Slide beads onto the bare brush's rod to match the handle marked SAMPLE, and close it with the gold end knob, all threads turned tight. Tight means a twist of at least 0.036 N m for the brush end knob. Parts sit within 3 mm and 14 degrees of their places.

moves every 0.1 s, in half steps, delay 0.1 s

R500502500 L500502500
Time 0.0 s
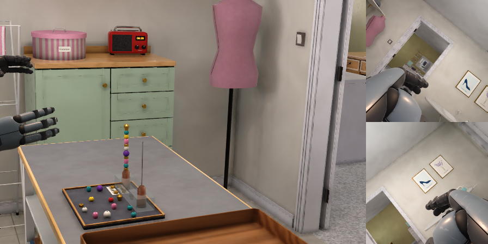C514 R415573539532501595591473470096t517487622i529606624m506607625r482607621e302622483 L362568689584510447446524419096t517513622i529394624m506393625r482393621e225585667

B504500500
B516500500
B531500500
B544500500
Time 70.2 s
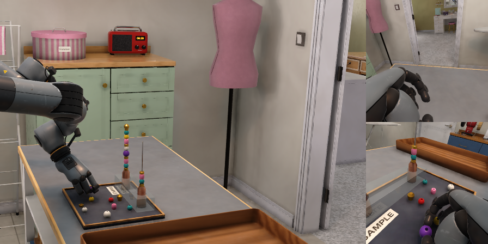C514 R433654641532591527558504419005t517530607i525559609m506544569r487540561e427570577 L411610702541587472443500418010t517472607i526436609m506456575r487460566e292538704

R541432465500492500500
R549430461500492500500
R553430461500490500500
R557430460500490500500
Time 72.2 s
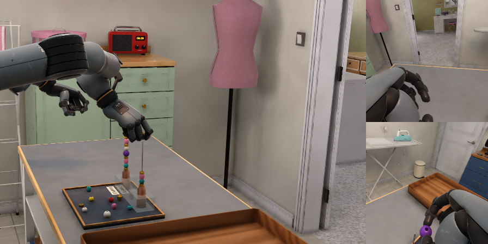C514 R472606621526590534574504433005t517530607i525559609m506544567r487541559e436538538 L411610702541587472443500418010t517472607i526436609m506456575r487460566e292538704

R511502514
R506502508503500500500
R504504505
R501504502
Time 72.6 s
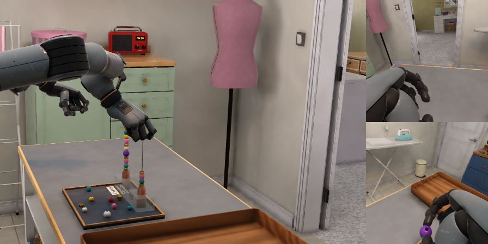C514 R474606624525590537574506433005t517530607i525559609m506544567r487541559e436539539 L412610702541587472443500418010t517472607i526436609m506456575r487460566e292538704

R500506500
R499510498
R497518500
R498522501
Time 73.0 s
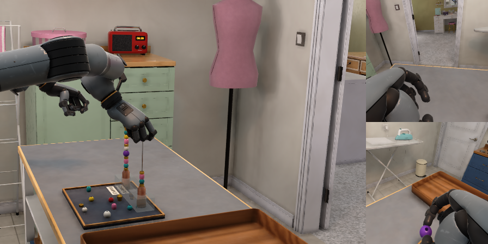C514 R474607625525589537574507433005t517530607i525559609m506544567r487541559e436539540 L411610702541587472443500418010t517472607i526436609m506456575r487460566e292538704

R500522500
R500520500
R500512500
hold
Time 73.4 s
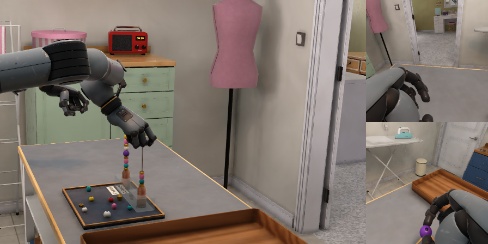C514 R474611625525589537574507433005t517530607i525559609m506544567r487541559e437541541 L411610702541587472443500418010t517472607i526436609m506456575r487460566e292538704

R500502500
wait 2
R500510500
R500520500
R500538500
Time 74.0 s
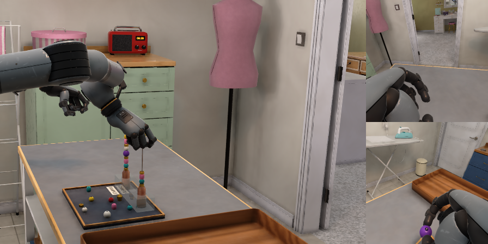C514 R474613625525589537574507433005t517530607i525559609m506544567r487541559e437542541 L411610702541587472443500418010t517472607i526436609m506456575r487460566e292538704

R500554500
R500560500
R498558501
R500544500
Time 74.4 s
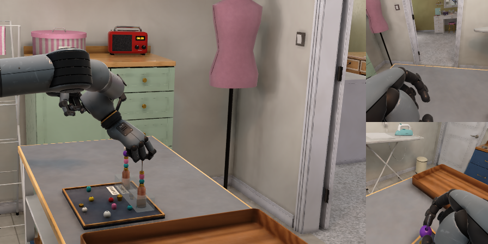C514 R474623625525590537574507433005t517530607i525559609m506544567r487541559e438547543 L411610702541587472443500418010t517472607i526436609m506456575r487460566e292538704

R498526501t501502500r500501500
R500512500t500501500i500499500r500501500
Rt500499500i500501500r500499500
R499502498t500499500i500502500r500499500
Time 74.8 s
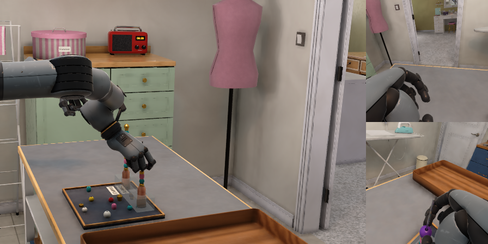C514 R474629625525589537574507433005t517530608i525559609m506544567r487542559e438550545 L411610702541587472443500418010t517472607i526436609m506456575r487460566e292538704

Rt500498500i500502500
Rt500497500i500503500
Rt500494501i501507500m500500501r500500501
Ri501507500m500500504r500500504
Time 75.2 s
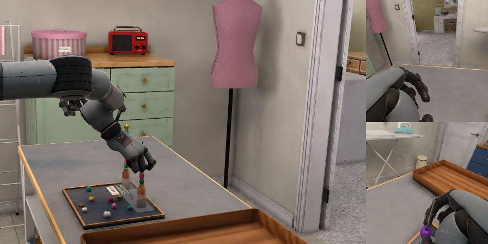C514 R474629625525589537574507433009t516528607i525562609m506544567r487541559e438550545 L411610702541587472443500418010t517472607i526436609m506456575r487460566e292538704

Rt501497500m500500506r500499506
Rm500500506
Rr500500504
Rm500500502
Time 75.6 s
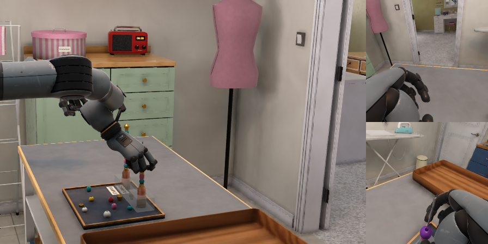C514 R474629625525589537574507433016t517523608i526569609m506544572r487540564e438550545 L411610702541587472443500418010t517472607i526436609m506456575r487460566e292538704

R499502498
R492502493m500500501
R482500484
R463502476500500503500
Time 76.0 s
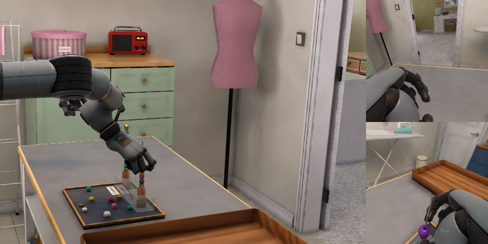C514 R473630624525589537574507433016t517523608i526569609m506543575r487540566e438550544 L411610702541587472443500418010t517472607i526436609m506456575r487460566e292538704

R444508468501502504500t500503500i500497500
R426518464501502504500t500502499i500498499
R411526466501502504500t500504499i500496498m500500497r500500498
R405534468499504506500t500499500i500499500m500501500r500500501
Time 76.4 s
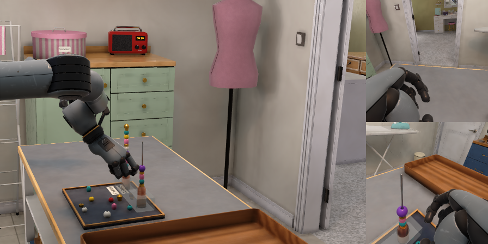C514 R459632617523590537573509433014t517525607i526567609m506544575r487540566e438549539 L411610702541587472443500418010t517472607i526436609m506456575r487460566e292538704

R404540472499504506500t500501500i500498500m500500499r500500499
R407548477501502507500t500500501i500500501m500500502r500500501
R415554480501502507500t500501500i500499500m500500501
R436558487501504504500t500501500i500501500
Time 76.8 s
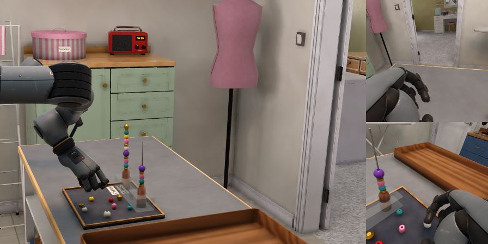C514 R438641611520591537571513431012t517526608i526565609m506544574r487540566e438553540 L411610702541587472443500418010t517472607i526436609m506456575r487460566e292538704

R457558494
R480546498500500503500
R497530502500500503500
R502516503
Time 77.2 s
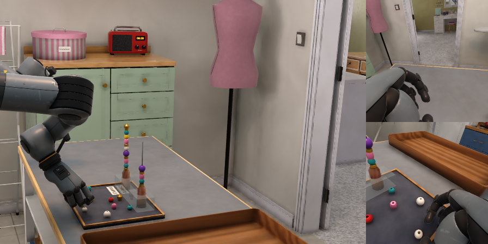C514 R431652609519591537570514430012t517527607i526566609m506544575r487540566e438561544 L411610702541587472443500418010t517472607i526436609m506456575r487460566e292538704

hold
hold
hold
hold
R507510499
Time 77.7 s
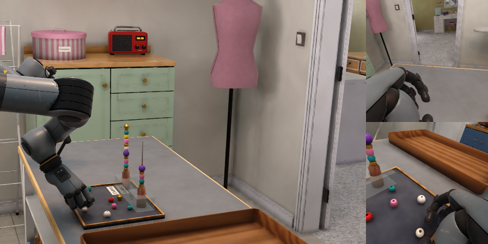C514 R431653610519591537570514430012t517527607i526566609m506544575r487540566e438563545 L411610702541587472443500418010t517472607i526436609m506456575r487460566e292538704

R513520500
R511526501
R510526503
R505520503
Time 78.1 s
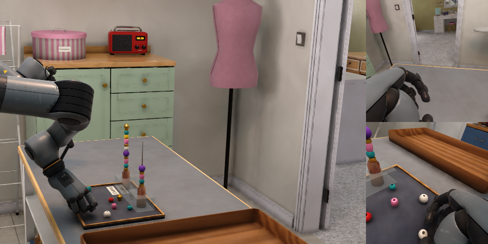C514 R433657610519591537570514430012t517527607i526566609m506544575r487540566e438564545 L411610702541587472443500418010t517472607i526436609m506456575r487460566e292538704

R501514502
R500508500
hold
Rt500502500i500498500
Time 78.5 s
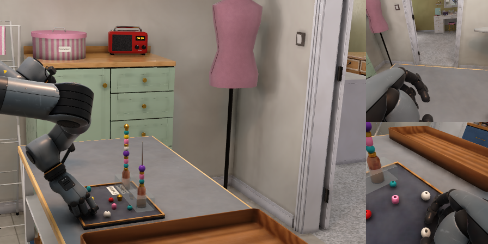C514 R434659610519591537570514430012t517527607i526566609m506544575r487540566e438566545 L411610702541587472443500418010t517472607i526436609m506456575r487460566e292538704

Rt500505500i500495500
hold
Ri500495500
Ri500495500
Ri500495500
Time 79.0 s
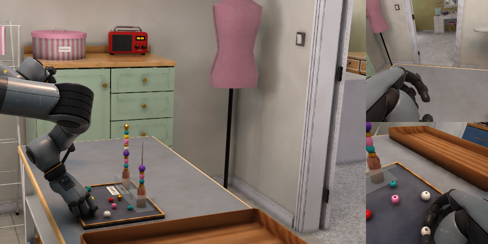C514 R434659610519591537570514430005t518531607i525561609m506544575r487540566e438566546 L411610702541587472443500418010t517472607i526436609m506456575r487460566e292538704

Rt500501500i500495500
Rt500499500i500499500
Rt500502499i500499499m500500498r500500499
Ri500499498m500500497r500500497
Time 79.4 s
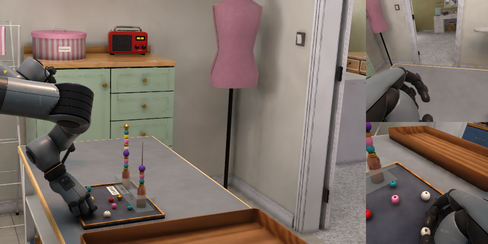C514 R434659610519591537570514430003t517531608i525557609m506544575r487540566e438566546 L411610702541587472443500418010t517472607i526436609m506456575r487460566e292538704

Rt500504499i500497499
Rm500500497r500500497
R500498500m500500497r500500497
R500490500t501502499m500500497r500501498
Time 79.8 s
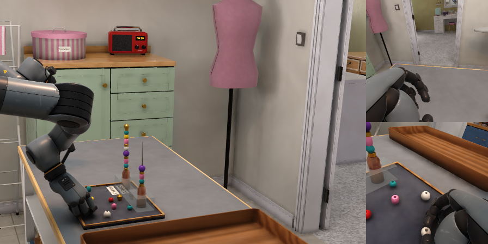C514 R434659610519591537570514430002t517532607i525557609m506544572r487540563e438566545 L411610702541587472443500418010t517472607i526436609m506456575r487460566e292538704

R502478499
R512460498
R523442500
R538428503
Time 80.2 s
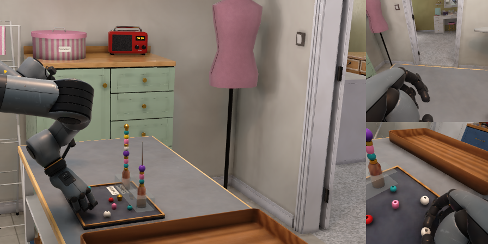C514 R435654610519591537570514430002t517532607i525557609m506544569r487541561e438563544 L411610702541587472443500418010t517472607i526436609m506456575r487460566e292538704

R550418509
R558418512
R564418513
R566420516
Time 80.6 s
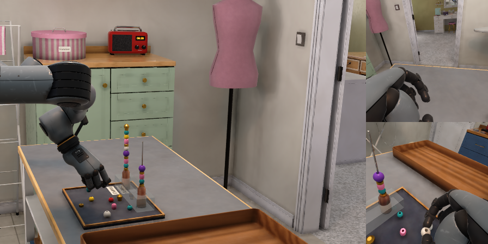C514 R445636612519591537570514430002t517532607i525556609m506544569r487541561e438551537 L411610702541587472443500418010t517472607i526436609m506456575r487460566e292538704

R568420518
R569424519
R566430522
R559438522
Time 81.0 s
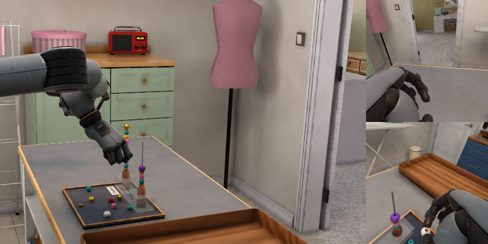C514 R460619616518591537570515430002t517532607i525556609m506544569r487541561e437543534 L411610702541587472443500418010t517472607i526436609m506456575r487460566e292538704

R549450523
R533470520
R521482514
R509492508
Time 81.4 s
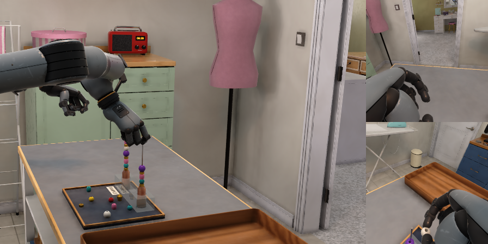C514 R470608621518591537570515430002t517532607i525556609m506544569r487541561e437540536 L411610702541587472443500418010t517472607i526436609m506456575r487460566e292538704

hold
hold
hold
R508502507498500491500
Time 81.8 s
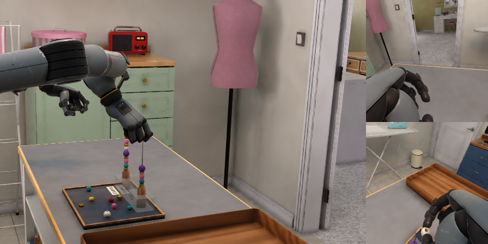C514 R471606622519591537570514430002t517532607i525556609m506544569r487541561e437540537 L411610702541587472443500418010t517472607i526436609m506456575r487460566e292538704

R514502514496500485500
R510502515496500488500
R505502509498500494500
R502504503
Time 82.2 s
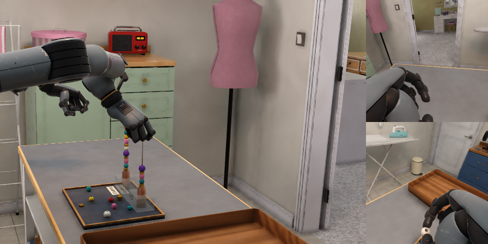C514 R474606624526590535571507430002t517532607i525556609m506544569r487541561e437540540 L411610702541587472443500418010t517472607i526436609m506456575r487460566e292538704

R502506499
R500508497
R500510500
R498516501
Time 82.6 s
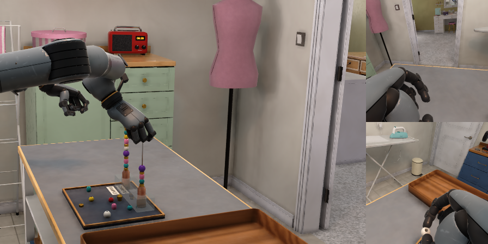C514 R474607624526590535571507430002t517532607i525556609m506544569r487541561e437540541 L411610702541587472443500418010t517472607i526436609m506456575r487460566e292538704

R498518501
R500516500
R502514499
hold
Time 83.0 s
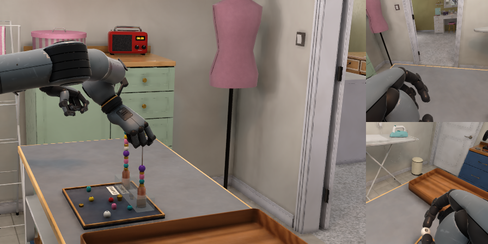C514 R474611625526590535571507430002t517532607i525556609m506544569r487541561e437542542 L411610702541587472443500418010t517472607i526436609m506456575r487460566e292538704

R500504500
hold
hold
R500508500
R500518500
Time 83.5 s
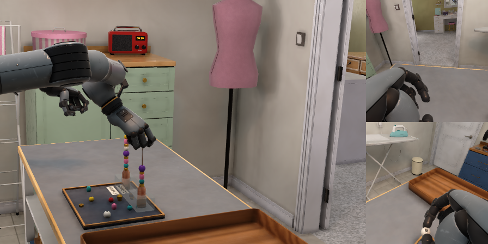C514 R474612625526590535571507430002t517532607i525556609m506544569r487541561e437542542 L411610702541587472443500418010t517472607i526436609m506456575r487460566e292538704

R500532500
R498542501
R498548501
R500546500
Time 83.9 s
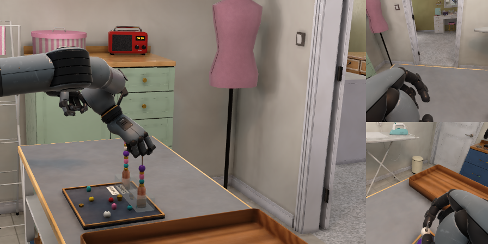C514 R474619625526590535571507430002t517532607i525556609m506544569r487541561e438545543 L411610702541587472443500418010t517472607i526436609m506456575r487460566e292538704

R499536498
R499520498
R500510500t500501500i500499500
R500506500t500499500i500501500
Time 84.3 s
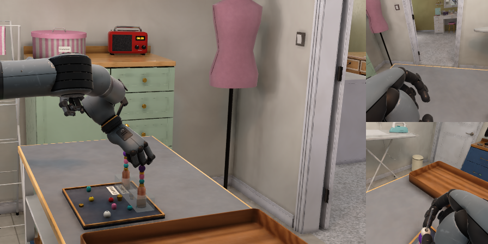C514 R474625625526590535571507430002t517532607i525556609m506544569r487541561e438549545 L411610702541587472443500418010t517472607i526436609m506456575r487460566e292538704

Rt500498500i500502500
Rt500498500i500502500
Rt500497500i500503500
Rt500494500i501507500m500500502r500500501
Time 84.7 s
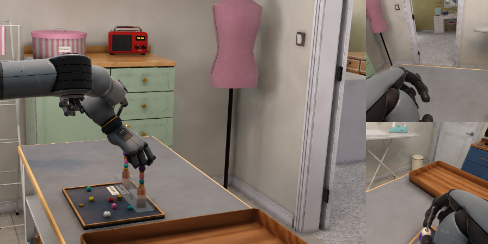C514 R474626625526590535571507430005t517530607i525558609m506544569r487541561e438549545 L411610702541587472443500418010t517472607i526436609m506456575r487460566e292538704

Ri501508500m500500504r500499503
Rt500498500m500500505r500499504
Rr500499504
Rm500500502
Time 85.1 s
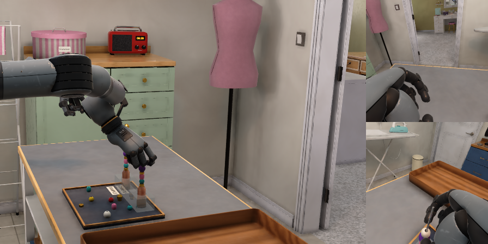C514 R474626625526590535571507430013t517525607i526566609m506544573r487540565e438549545 L411610702541587472443500418010t517472607i526436609m506456575r487460566e292538704

Rm500500501
R499502498e498490501
R492500493500502500500e499490498
R483500491
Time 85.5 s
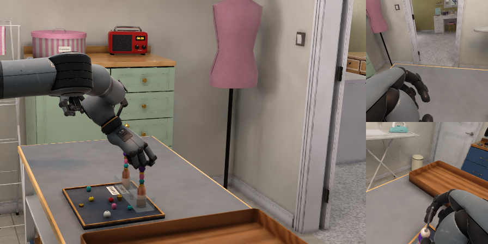C514 R474626625526590535571507430013t517526607i526567609m506544574r487540566e438548545 L411610702541587472443500418010t517472607i526436609m506456575r487460566e292538703

R466504486498506501500
R448510483497510502500t500502500i500498499
R430518486495514504500i500497499
R419526491494518505500i500498500
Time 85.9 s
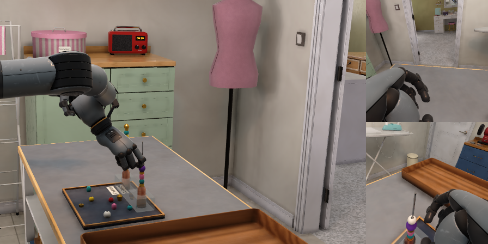C514 R465627621527591533566507426012t517527607i526566609m506544574r487540566e438548544 L412610702541587472443500418010t517472607i526436609m506456575r487460566e292538703

R411534497492522506500i500498500
R409540501492524506500i500501500
R410546502491524505500
R414548504492524506500i500501500
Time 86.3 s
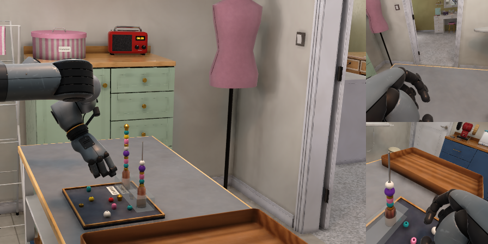C514 R445634620528593523553505415010t517528607i526565609m506544574r487540566e437553553 L411610702541587472443500418010t517472607i526436609m506456575r487460566e292538703

R418554506492522506500e483534565
R428556509492520506500e478518569
R447556507494516505500e478514559
R468552505497512502500
